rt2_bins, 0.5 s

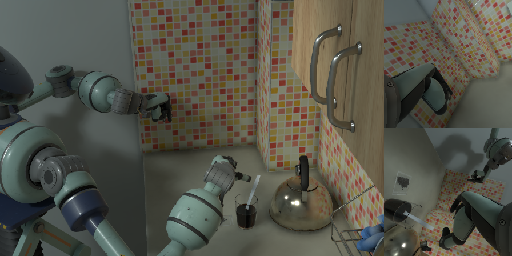R 472 -483 184, 90 -17 -41, 18 98 -1, 28, tips 16 17 107, 16 76 107, 6 43 74, -10 40 66. L 547 -147 236, 47 -1 -88, -88 -1 -47, 0, tips 21 -44 80, 17 -48 125, 6 -43 75, -10 -40 66. Camera -753 -1364 1065, 68 59 -44, 64 -77 -4

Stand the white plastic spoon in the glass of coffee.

0 102 133 154 128 128 128 182 128 128 128 128 128 128 128 128 128 128 128 128 128 128 128 128 128 128 255 128 128 128 128 128 128 128 128 128 128 128 128
